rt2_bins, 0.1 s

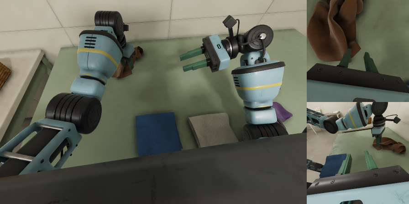R 512 -165 987, 4 94 -33, 99 -1 11, 39. L 674 49 861, 14 -11 -98, -61 -79 0, 39. Base. Head -8 58. Camera 187 -10 1282, 52 -7 -85, -14 -99 0

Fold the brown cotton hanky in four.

0 128 128 128 128 128 128 165 128 127 123 129 129 128 165 128 128 128 128 128
